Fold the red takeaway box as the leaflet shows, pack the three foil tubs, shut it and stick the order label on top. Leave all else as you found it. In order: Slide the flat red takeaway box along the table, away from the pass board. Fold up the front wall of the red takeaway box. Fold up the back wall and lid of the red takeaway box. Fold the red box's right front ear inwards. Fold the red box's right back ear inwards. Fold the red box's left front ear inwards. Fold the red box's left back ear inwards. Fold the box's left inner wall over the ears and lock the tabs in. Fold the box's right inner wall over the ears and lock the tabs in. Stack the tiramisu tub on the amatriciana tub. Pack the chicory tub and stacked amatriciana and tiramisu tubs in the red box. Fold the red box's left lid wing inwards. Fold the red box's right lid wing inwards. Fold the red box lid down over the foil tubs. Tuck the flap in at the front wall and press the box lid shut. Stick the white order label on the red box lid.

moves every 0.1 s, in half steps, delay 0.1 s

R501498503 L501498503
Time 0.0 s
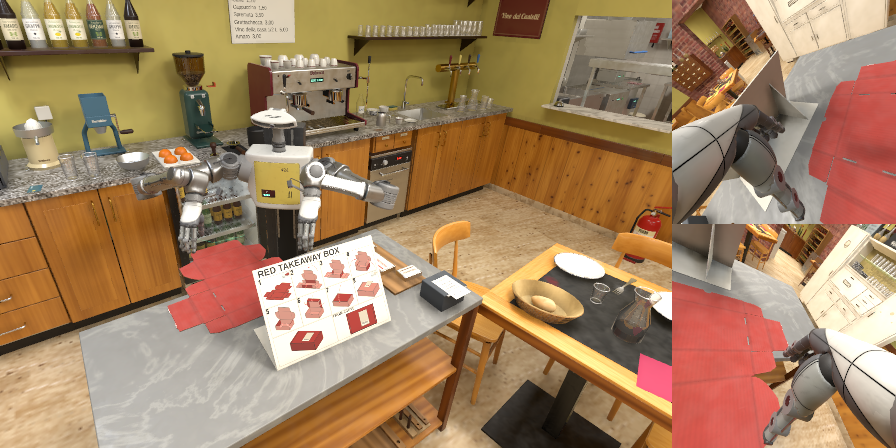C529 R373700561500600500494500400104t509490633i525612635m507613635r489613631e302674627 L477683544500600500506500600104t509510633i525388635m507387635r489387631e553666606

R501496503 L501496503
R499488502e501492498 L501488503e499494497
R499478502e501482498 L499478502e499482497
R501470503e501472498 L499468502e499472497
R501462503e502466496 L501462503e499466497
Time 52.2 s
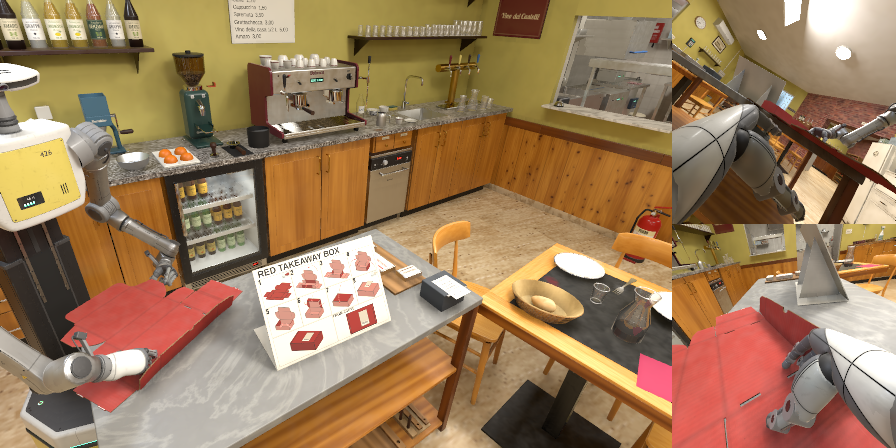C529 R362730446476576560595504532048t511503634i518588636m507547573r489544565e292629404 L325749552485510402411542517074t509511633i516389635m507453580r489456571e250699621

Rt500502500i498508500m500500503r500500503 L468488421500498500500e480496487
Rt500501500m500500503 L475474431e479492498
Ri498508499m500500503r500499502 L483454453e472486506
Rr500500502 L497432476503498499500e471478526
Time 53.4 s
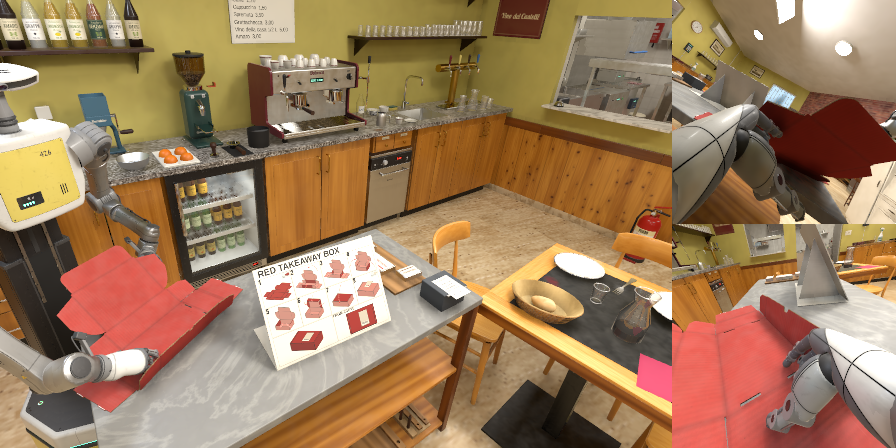C529 R362730446477576560595504532050t511504634i518592636m507547579r489544569e292630404 L328715528489514402411542516072t509511633i517392636m507453580r489456571e249693633

L567456469505498498500i500490496e611508538
L572466469505498498500e626504535
L575476467504496500500
L576486465504496500500
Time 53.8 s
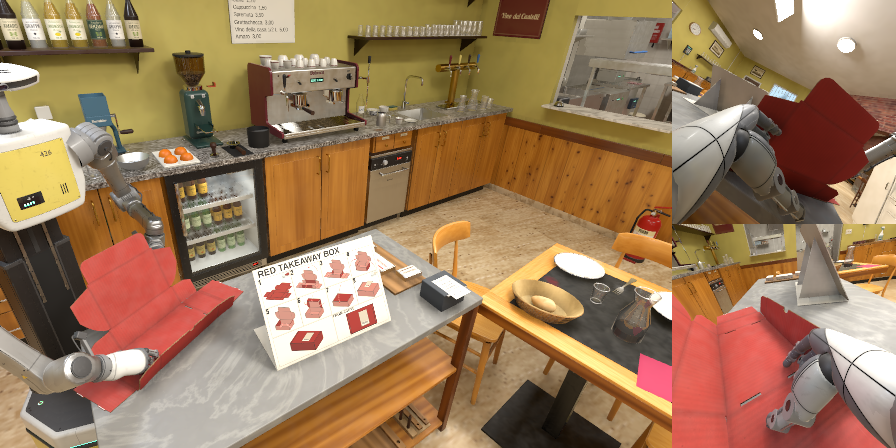C529 R362730446476576560595504532050t511504634i518592636m507547579r489544570e292630404 L343706521490518402411542516074t509511633i517388634m507453580r489456571e272695641

L576498465505496498500
L575508467i499493497
L575518467504498500500
L574526466507498499500
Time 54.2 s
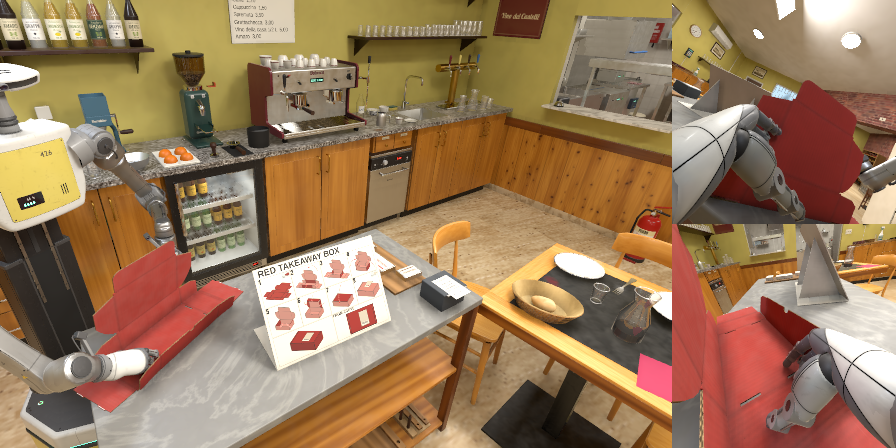C529 R362730446476576560595504532050t511503634i518592636m507547579r489544570e292629404 L359705513493520402411542515074t509511633i517388634m507453580r489456571e298694641

L570534468507496499500
L566542471
L549536478504498500500i498495498
L523520489i498496498
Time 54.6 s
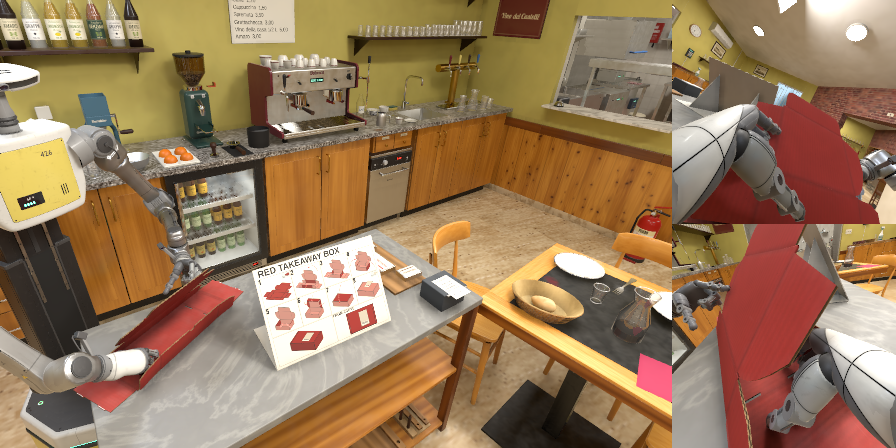C529 R362730446476576560595504532050t511503634i518592636m507547579r489544570e292629404 L374712506494523403411542516075t509510633i517386634m507453580r489456571e308698630

hold
Li499499499
Li499501500
hold
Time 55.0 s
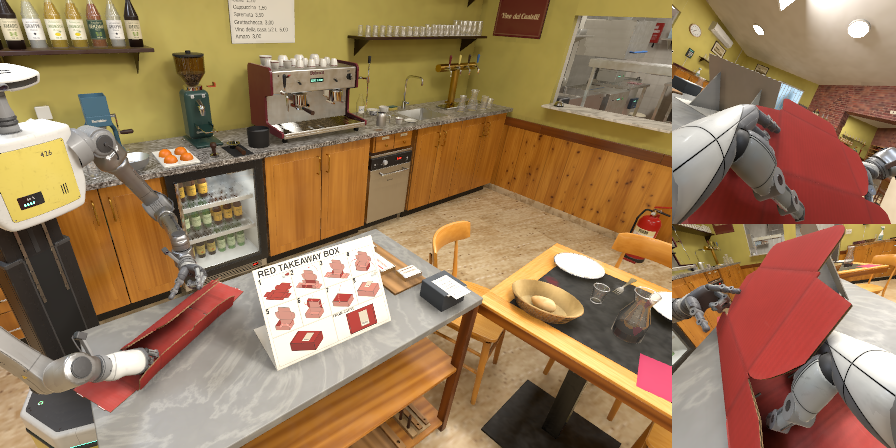C529 R362730446476576560595504532050t511504634i518592636m507547579r489544570e292629404 L377714505495525403411542516077t509510633i517383632m507453580r489456571e309698628

Li498502501
Li498503501
Li498504501
Li498504501
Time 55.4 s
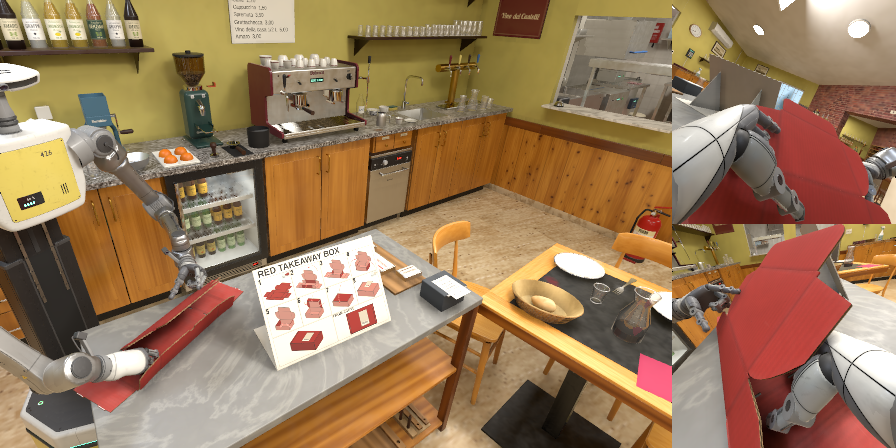C529 R362730446476576560595504532050t511504634i518592636m507547579r489544570e292629404 L377714505495525403411542516076t509510633i516385633m507453580r489456571e309698628

L483484516499502502500i499504501
L458460543496504503500
L440452568495504502500i499503501
L435458579494504499500i500501500e418480564
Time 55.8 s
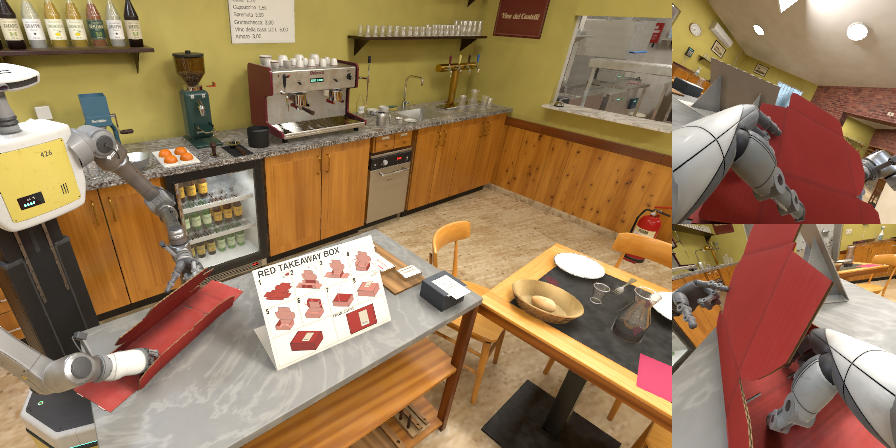C529 R362730446476576560595504532050t511503634i518592636m507547579r489544570e292629404 L372709511493523403411542516074t509510633i516389634m507453580r489456571e308695635

L435468584496504500500e396486550
L441478589496506500500e384488538
L475488584504512502500i500498499e447470547
L524488571515520501500i501500500e548438565
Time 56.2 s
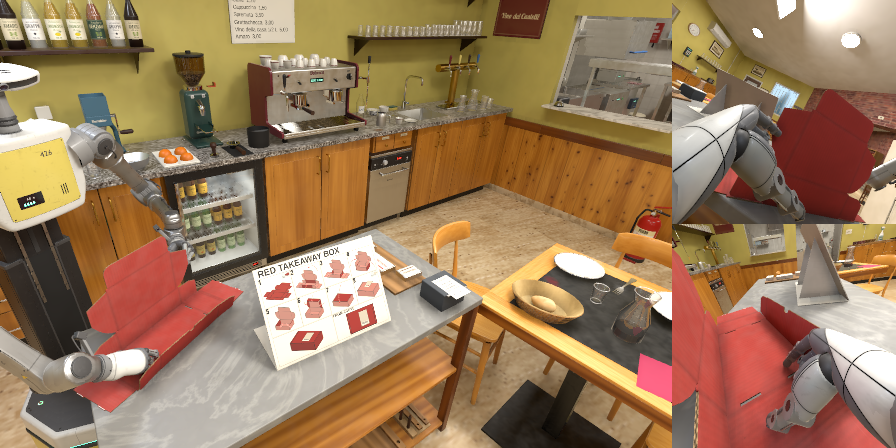C529 R362730446476576560595504532050t511504634i517593636m507547579r489544570e292629404 L359704530490522403411542519073t509510633i516391634m507453580r489456571e289691647

L561488556525526499500
L575490547528526498500i500499500
L573492533529526497500i500498500
L565494518530524493500i500498500
